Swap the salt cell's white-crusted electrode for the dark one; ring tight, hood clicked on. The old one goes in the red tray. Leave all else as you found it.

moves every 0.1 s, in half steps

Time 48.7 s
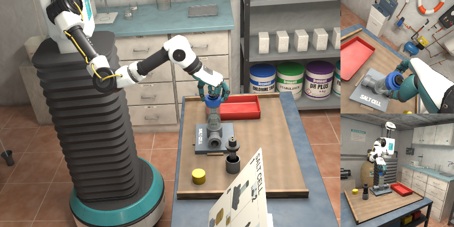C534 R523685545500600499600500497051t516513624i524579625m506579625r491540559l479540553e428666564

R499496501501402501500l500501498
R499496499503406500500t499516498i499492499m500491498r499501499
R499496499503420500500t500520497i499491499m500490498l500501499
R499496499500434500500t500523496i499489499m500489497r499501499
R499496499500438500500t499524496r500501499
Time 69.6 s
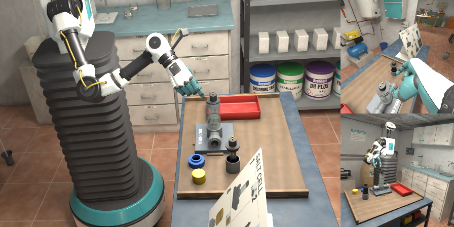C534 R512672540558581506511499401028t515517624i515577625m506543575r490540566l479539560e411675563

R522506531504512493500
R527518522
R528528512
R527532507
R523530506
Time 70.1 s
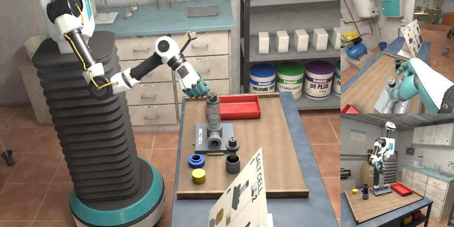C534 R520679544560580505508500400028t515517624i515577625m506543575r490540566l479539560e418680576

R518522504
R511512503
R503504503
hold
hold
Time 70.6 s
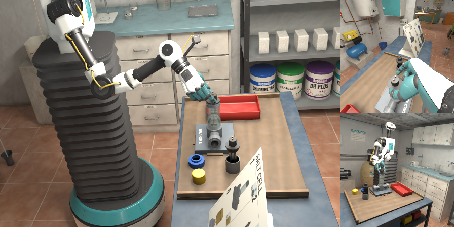C534 R522682544560580505508500400028t515517624i515577625m506543575r490540566l479539560e420681579

Rt500501500
Rt500512500i500489500
hold
Rt500511500i500489500
Rt500501500i500498500r500500499l500500499
Rt501505498i501493498m500500498r500500498l500501498
Rt501511496i502487496m500500497r500500497l501500497
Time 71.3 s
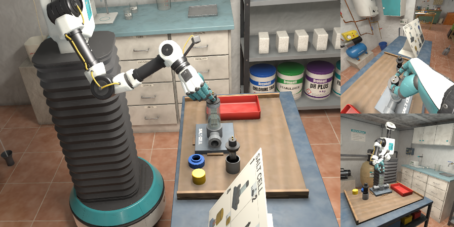C534 R522682544560580505508500400010t515529623i516565625m506544573r490540565l479539558e420681579

Rt501515496i502485495m500500497r500500497l501501497
Ri502486496m500500497r500500497
R499484501m500500497r500500497l501500498
R500468500i502486496m500500497r500500497l500500498
R500452500t502514496m500500497r500500497l500500498
R499442501
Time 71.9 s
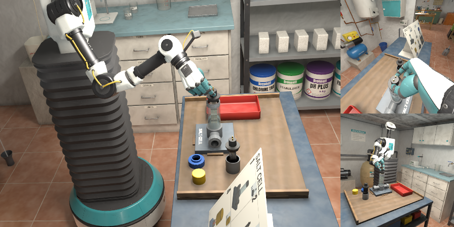C534 R522676544560580505508500400010t515530624i516565625m506544568r491540560l479540554e422680578

R497430503m500500497r500501497l500501498
R497414503
R497408503m500500497l500501498
R497404503m500500497r499501499l500501498
R505418517501500496500
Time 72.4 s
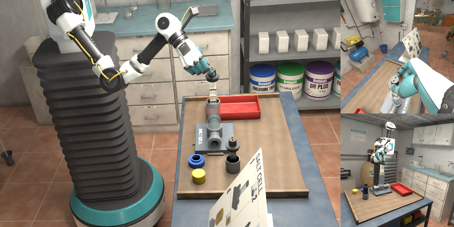C534 R522654544560580504508500400010t515530624i516565625m506544564r490541557l478541551e431672576

R522440540503498489500
R539470566502494482500m500501499r500501499
R550494583502492476500
R553516588503492477500
R551534587503494480500
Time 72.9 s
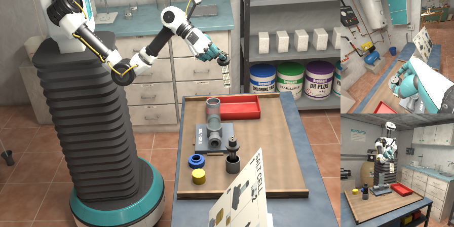C534 R533651561571570510513500401010t515530624i516565625m506545562r490542556l478542551e439674593

R549546578503496483500
R546558576502496484500
R544562571500496486500
R543564573502496487500
R543564573502496487500
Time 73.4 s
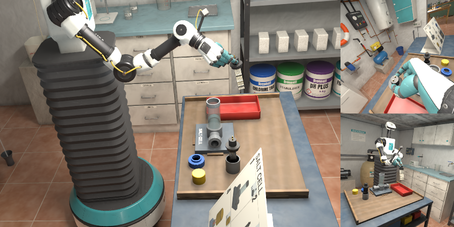C534 R548668582580559514517500401010t515530624i516565625m506545562r490542556l478542551e437680612

R543564573502496487500
R536562560502498487500
R524562541503498492500
R511550520501498496500
R501536507
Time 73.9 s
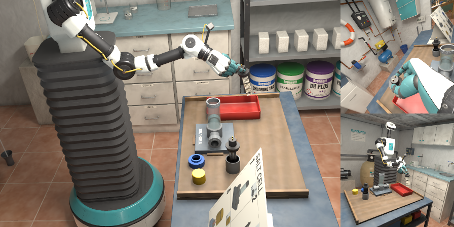C534 R556684594583553516519500402010t515530624i516565625m506545562r490542556l478542551e435681620

R496518501
hold
hold
R499496501
R499514501
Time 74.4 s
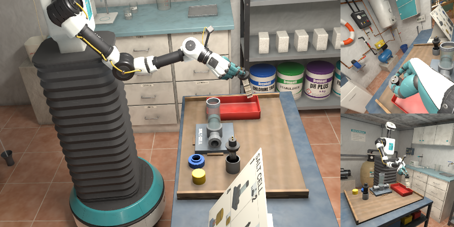C534 R556686593583553516519500402010t515530624i516565625m506545562r490542556l478542551e434682620

R499532501
R499546501
R496548501
R486542500499500504500t503514496r500501499
R475530497498500510500
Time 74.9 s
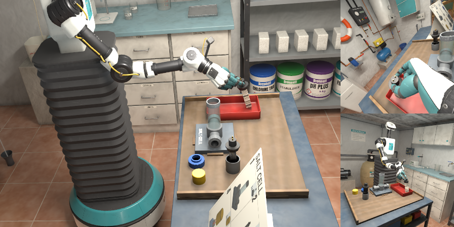C534 R554699593582555516519500402010t515530624i516565625m506545562r490543556l478542551e432683619

R468516495497500514500
R462514495496500518500
R459516495494500520500
R462522495497500520500
R466530494497500520500
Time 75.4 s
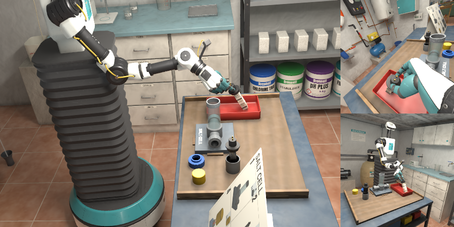C534 R544703591573567514519500402010t517529624i516564625m506545562r490543556l478542551e427686619

R470532495496500521500
R472536497496500521500
R476532498497500520500
R477534497497500520500
R482534498496500518500
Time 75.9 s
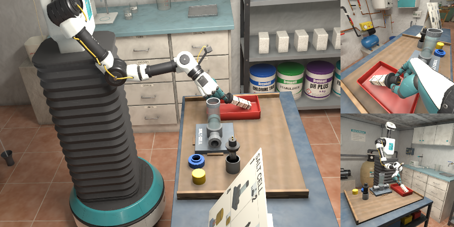C534 R537714590559580512519500402010t517529624i516564625m506545562r490543556l478542551e425687619

R484536498496500518500
R487536501496502518500
R492528500497502514500
R493518501498500510500
R496508501
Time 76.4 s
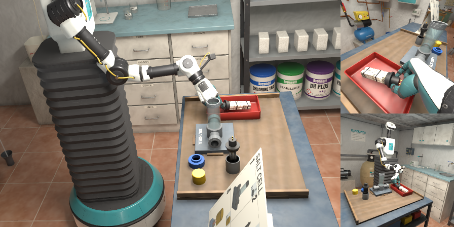C534 R535723589548587509519500402010t517529624i516564625m506545562r490543556l478542551e427686619

R499500501500500503500
R499496501
hold
Rt500511497i501490497
Rt500504499i500496499
Rt500499500i500501500
Rt500497500i500503500
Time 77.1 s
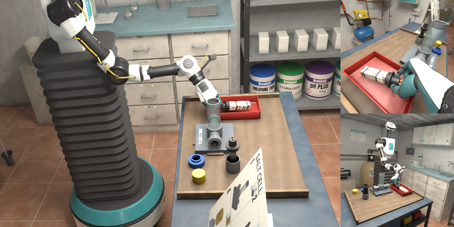C534 R535723589548587509519500402012t516528624i515565625m506545562r490543556l478542551e427686619

Rt500495500i500505500
Rt500489500i500510500m500499505r500498504l500499504
Rm500499506r500499503l500499503
Rt499494500m500501507r500498507l501498506
Rm500500506r500499504l500499503
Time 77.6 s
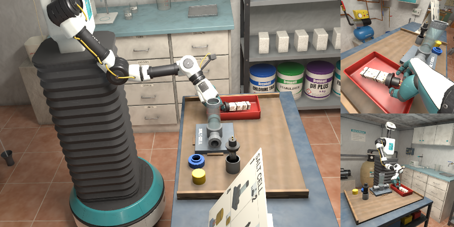C534 R535723589548587509519500402027t516518624i516576625m506544568r490541560l478540554e427686619

Rm500500505l500500503
Rm500499504r500500502l500500502
hold
R496492501r500500502l500500502
R493476501r500500502l500500501
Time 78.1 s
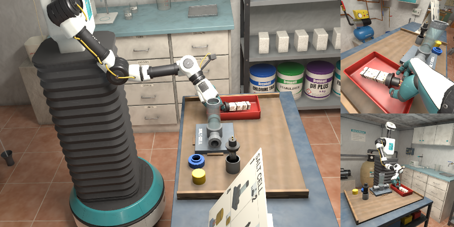C534 R535723589548587509519500402028t515517624i516576625m506543574r490540564l478540558e427686619

R489456500
R483438497l501499501
R479428493r500500501
R478416480
R479410467
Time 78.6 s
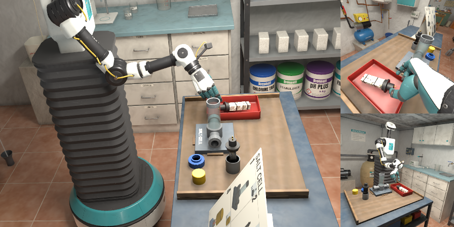C534 R531707587548587509519500402028t515517624i516576625m506543574r490540566l479539560e426687618

R479408459
R478406454
R477404450
R479406447
R480412439
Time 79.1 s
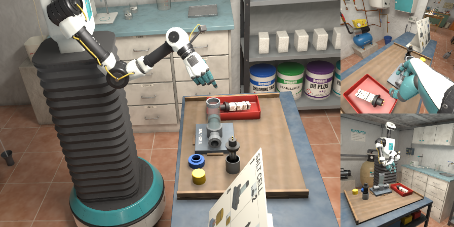C534 R525683574548587509519500402028t515517624i516576625m506543574r490540566l479539560e430684606

R478422429499500499500
R478438415500506492500
R481458406502512484500
R483476399502514482500
R486490397502512482500
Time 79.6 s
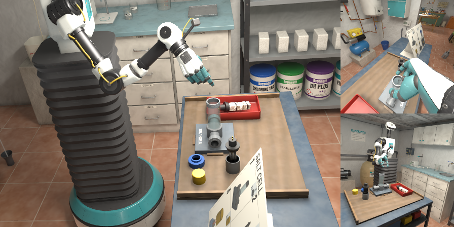C534 R521670551556583506512499401028t515517624i516576625m506543574r490540566l479539560e426679581

R489498394502512482500
R490506395502512482500
R493516401502510487500
R496526401500506492500
R500534405499504496500
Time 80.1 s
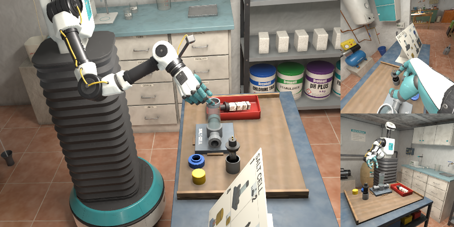C534 R519673522567575502503500400028t515517624i516576625m506543574r490540566l479539560e413670559

R501542409
R502542422
R501536435
R501522455
R500514475
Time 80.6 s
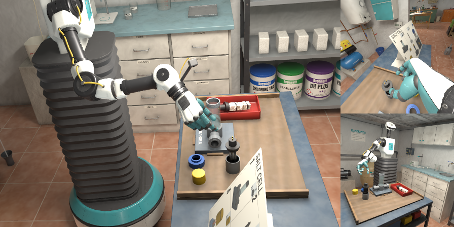C534 R520683502567574502503500400028t515517624i516576625m506543574r490540566l479539560e412666555

R500504492
hold
hold
hold
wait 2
R510510502
